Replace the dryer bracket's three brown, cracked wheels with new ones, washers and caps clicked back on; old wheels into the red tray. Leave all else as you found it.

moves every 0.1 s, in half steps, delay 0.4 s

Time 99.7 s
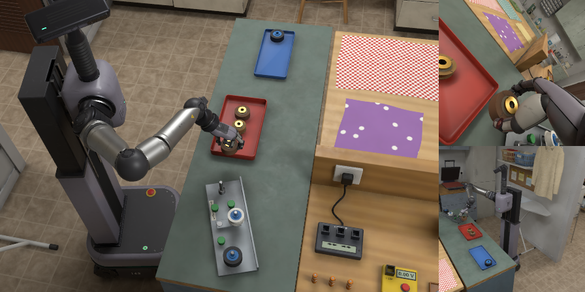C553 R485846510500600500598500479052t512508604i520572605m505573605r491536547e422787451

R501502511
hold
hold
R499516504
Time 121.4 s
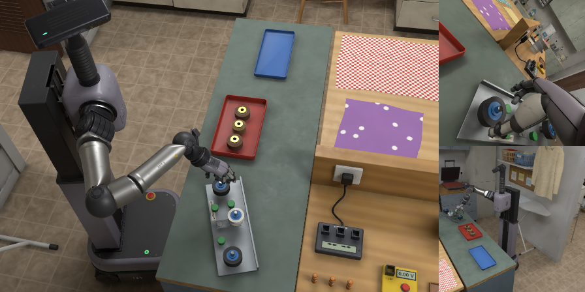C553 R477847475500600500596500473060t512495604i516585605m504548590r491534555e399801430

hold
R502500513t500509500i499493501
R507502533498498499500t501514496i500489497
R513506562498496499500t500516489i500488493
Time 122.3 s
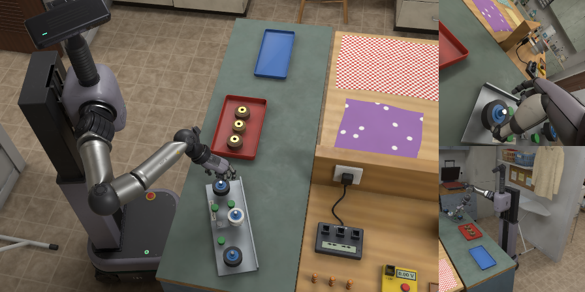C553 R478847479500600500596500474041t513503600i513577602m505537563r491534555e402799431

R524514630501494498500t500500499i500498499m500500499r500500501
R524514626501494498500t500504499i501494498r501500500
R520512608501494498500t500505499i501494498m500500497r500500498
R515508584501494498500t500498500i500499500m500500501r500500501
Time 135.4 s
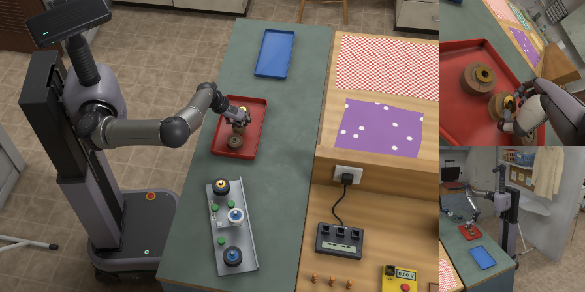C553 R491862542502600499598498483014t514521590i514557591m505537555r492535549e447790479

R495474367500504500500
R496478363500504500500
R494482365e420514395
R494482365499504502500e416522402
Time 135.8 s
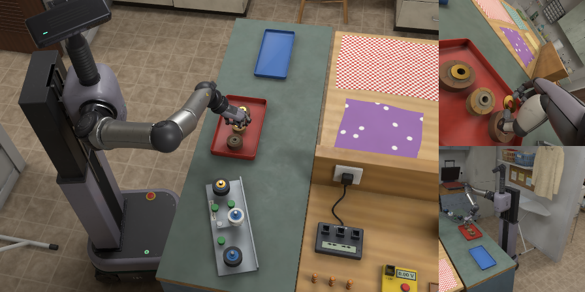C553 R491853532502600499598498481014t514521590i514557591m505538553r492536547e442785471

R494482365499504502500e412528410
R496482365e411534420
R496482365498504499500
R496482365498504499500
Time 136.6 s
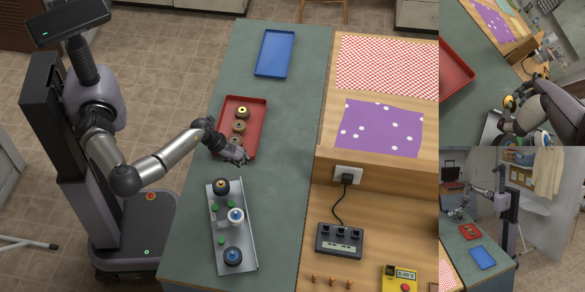C553 R490847490502600500598498478014t514521590i514557591m505538553r492536547e416791439

R496484372
R495490390498504499500
R497500418
R498506449
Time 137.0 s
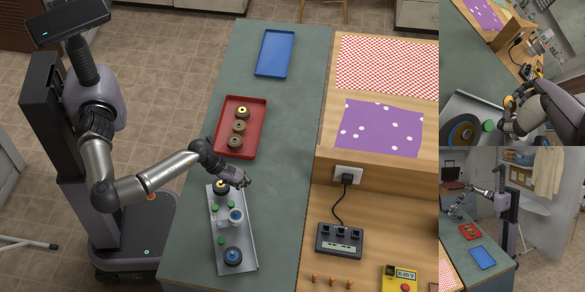C553 R490844464502600500597498475014t514521590i514557591m505538553r492536547e403798431

hold
R500502492
hold
hold
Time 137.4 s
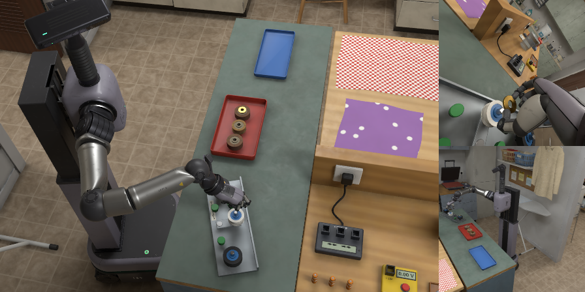C553 R489843446502600500596498474014t514521590i514557591m505538553r492536547e395804428

hold
R499516504
R498532506
R496540507
R496536505
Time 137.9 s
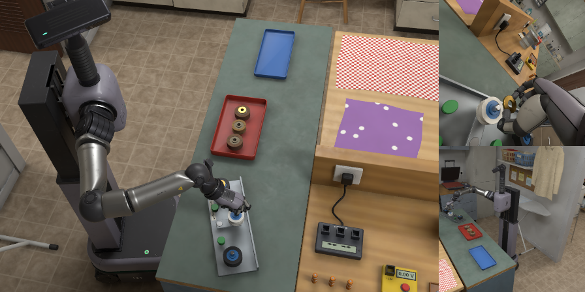C553 R489844444502600499596498473014t514521590i514557591m505538553r492536547e394805428

R497528503
R499520502
hold
hold
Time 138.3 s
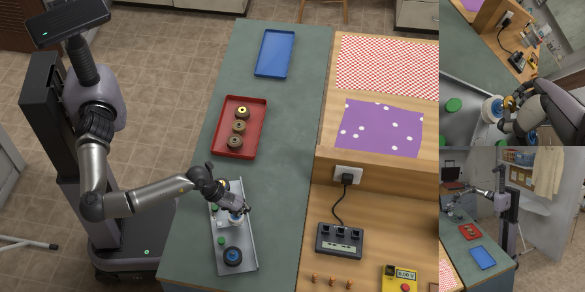C553 R489848444502600499596498473014t514521590i514557591m505538553r492536547e393805428

hold
hold
R499508502
R499514502t500505498i501494498r500501500
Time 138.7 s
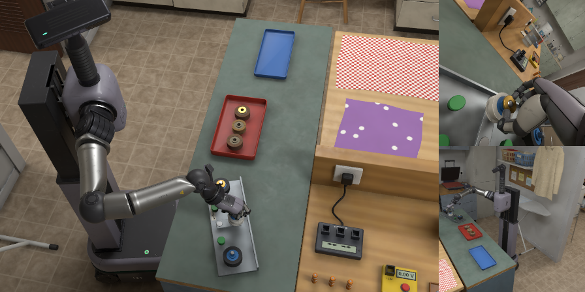C553 R489852445502600499596498473014t514521590i514557591m505538553r492536547e393806428

R499514502t500502500i500498500r500501500
Rt500499500i500501500r500499500
Rt500497500i500502500r500499500
Rt500497500i500502499
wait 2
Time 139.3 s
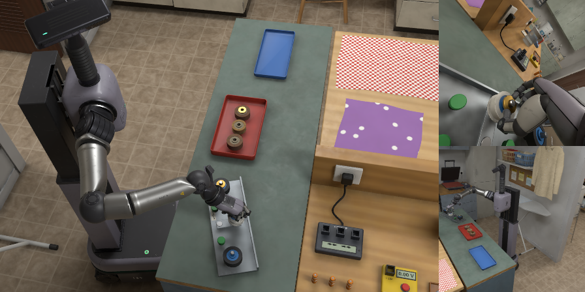C553 R489854444502600499596498473014t514521590i514558592m505538553r492536547e393806428

Ri500501500m500499503r500499502
hold
hold
R499476502m500500502r500500503
R499452504m500500504r500500504
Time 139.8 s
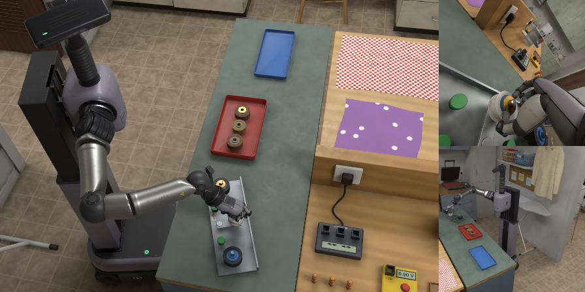C553 R489854445502600499596498473019t514518591i514560591m505538553r492535547e393806428

R499414504m500500505r500499505
R499394512m500500504
R502402544m500500503r500500503
R504432585t500499500i500501500
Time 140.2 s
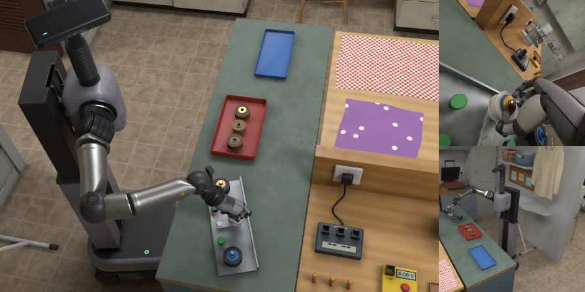C553 R489853444502600499596498473019t514517591i514561591m505537556r492534549e393806428

R506472616499498502500
R507500631e555458520
R506516637500496500500e563462527
R506522637502496501500
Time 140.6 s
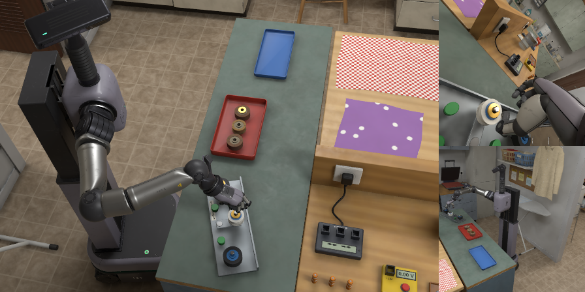C553 R489839446503600499596497473019t514517591i514561591m505536561r492533554e394803428

R505524639502496501500
R505524639502496501500
R507524640500496500500
R508522638
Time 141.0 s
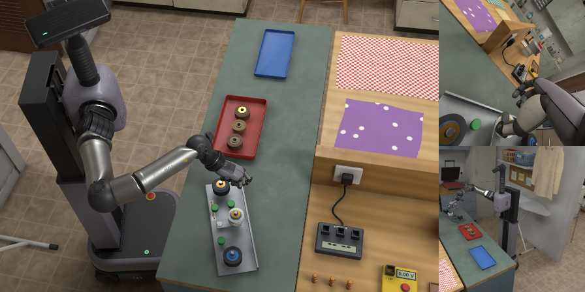C553 R490836466502600499597498474020t514517591i514562591m505536562r492534555e403796431

R506522637500496500500e586470575
R506522637e584478583
R505524639502496499500e582484591
R505524639501496498500e577488600
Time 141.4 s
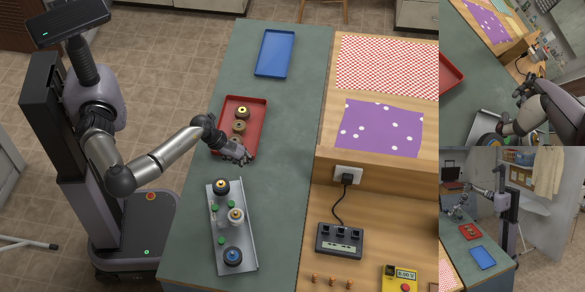C553 R491840486502600499597498476020t514516591i514562591m505536562r492534555e415788439

R505522639e572492604
R505522639500496500500e565500611
R506522637e558504615
R506522637500496500500e549510617
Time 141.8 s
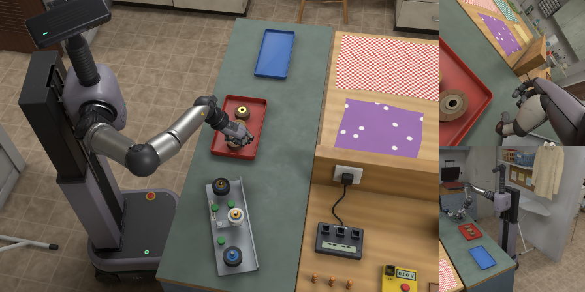C553 R492844511502600499598498478020t514516591i514562591m505536562r492534555e430783453

R505522633e542516614
R503520626502496499500
R502516601
R501512575
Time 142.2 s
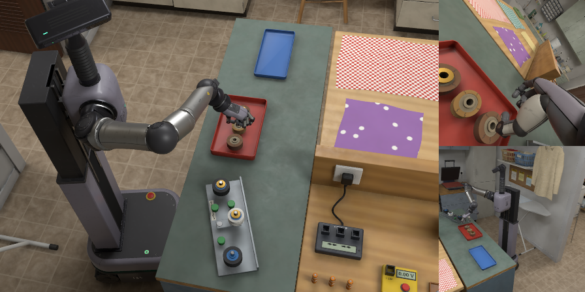C553 R494848533502600499598498480020t514516591i514562591m505536562r492534555e441783471

R500506542
hold
hold
R498498501
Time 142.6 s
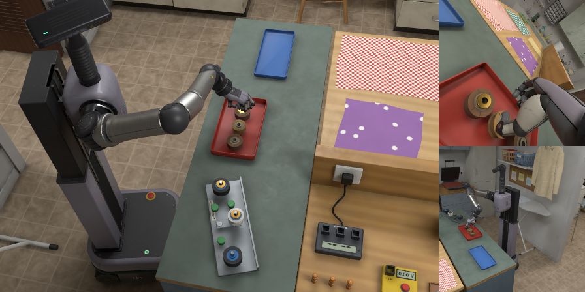C553 R495852554502600499598498482020t514516591i514562591m505536562r492534555e447785489

hold
hold
hold
hold
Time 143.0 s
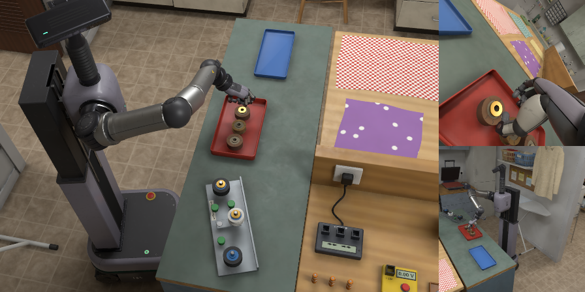C553 R495853559502600500598498482020t514516591i514562591m505536562r492534555e448786494

R498500499
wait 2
R498516499
R498534499
R498550499
R498554501e510532509
R498546501
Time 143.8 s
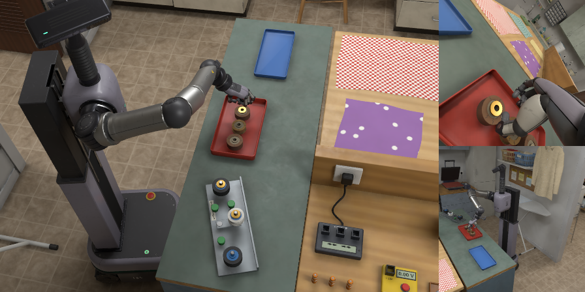C553 R495853559502600500598498482020t514516591i514562591m505536562r492534555e448786494

R498532501
R500518500
hold
hold
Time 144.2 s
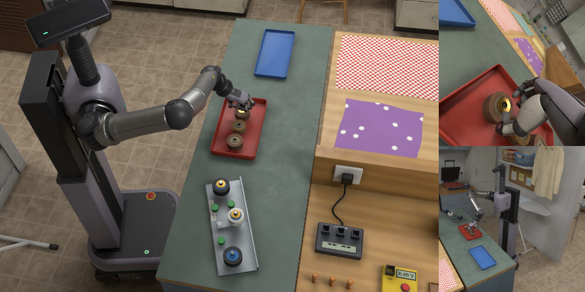C553 R495859559502600500598498482020t514516591i514562591m505536562r492534555e449789495

Rt500504500i500496500
Rt500505500i500495500
Ri500498500
R498500501t500501500
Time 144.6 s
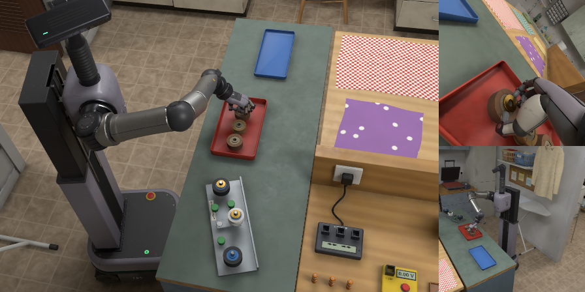C553 R495863559502600500598498482020t514517590i514562591m505536562r492534555e449792495

Ri500498499
Rt500503499i501494498m500500497r500500498
Rt500505499i501492498
Rr500500497
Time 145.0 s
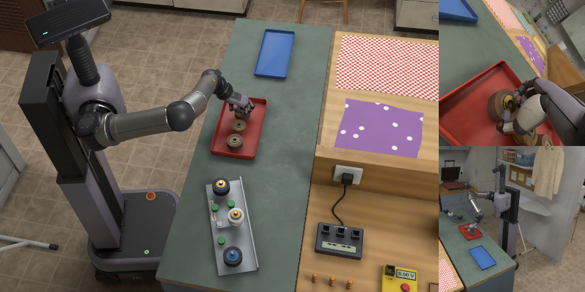C553 R495864559502600500598498482016t514520590i514559591m505536562r492534555e449792495

Rt501507498i501493498m500500497
Rt501508498r500500498
Rm500500497r500500498
Ri501493498m500500497r500500498
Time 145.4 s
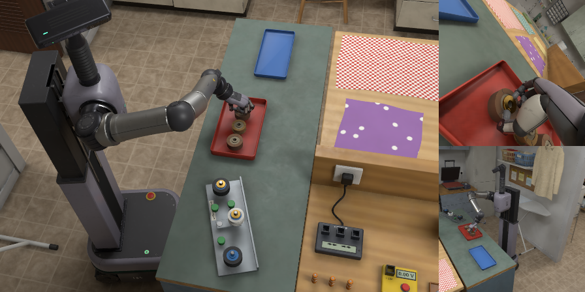C553 R495864559502600500598498482015t514520590i514557591m505537560r492534554e449792495

hold
R500494500m500500498r500500498
R500482500
R498462491
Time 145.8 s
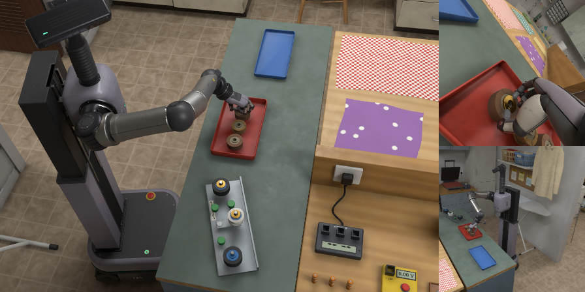C553 R495864559502600500598498482014t514521590i514557591m505537557r492534551e449792495

R498438472m500501499r500501498
R494434442e483462439
R492446406500502500500e475468407
R490466378e469480387
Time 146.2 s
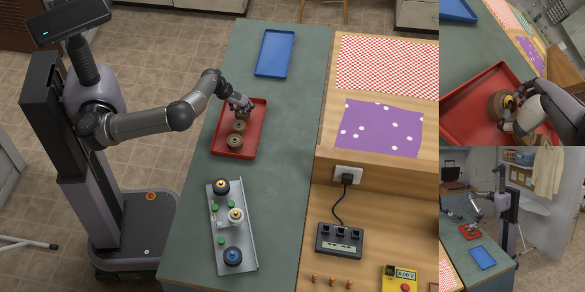C553 R495863559502600500598498482014t514521590i514558592m505537554r492534549e449791495

R490480364m500500499r500501499e460486380
R491486360498502501500e451492377
R489490359498504501500e443500381
R489490361
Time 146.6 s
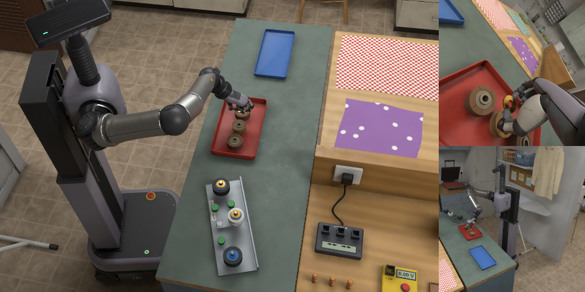C553 R494853548502600500598498481014t514521590i514558592m505538553r492535547e447786487

R489490361
R491490362500502500500
R491490362500502500500
R491490360500504500500e409532407
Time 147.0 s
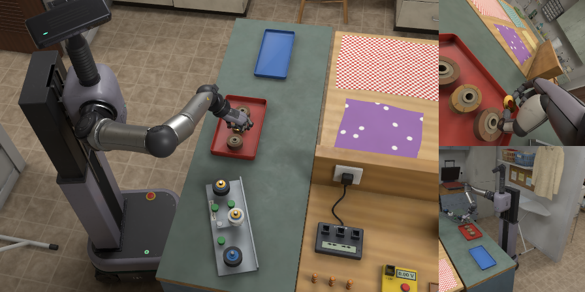C553 R493851525502600500598498480014t514521590i514558592m505538553r492536546e439784467

R489490361e408542417
R489492361e405550424
R491492362498502499500
R491490360498504499500
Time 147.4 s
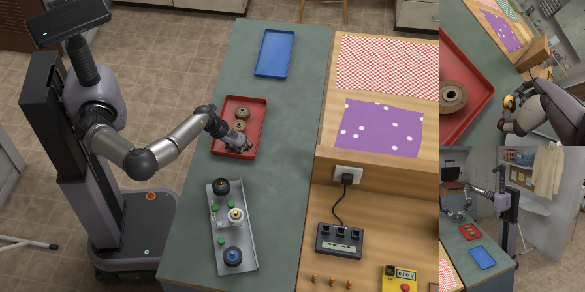C553 R492849502502600500598498479014t514521590i514558592m505538552r492536546e427786449

R491490360
R491490360
R491492362500502500500
R491492362500504500500
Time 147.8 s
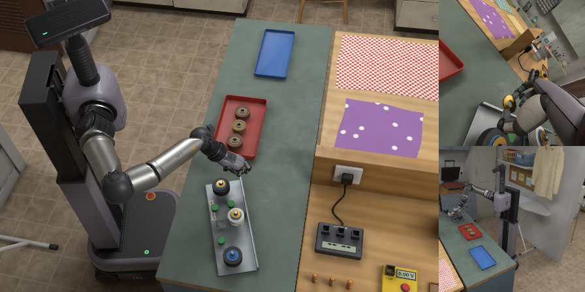C553 R490848478502600500597498478014t514521590i514558592m505538552r492536546e411793436

R491490362
R491490360
R491490360498502501500
R491490362498504501500
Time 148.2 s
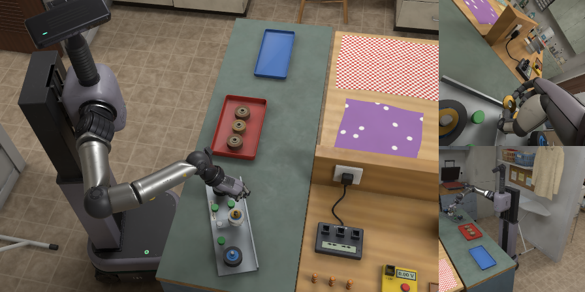C553 R489847455502600500597498476014t514521590i514558592m505538552r492536546e398802429

R491492366
R491498387
R495508417
R498512451
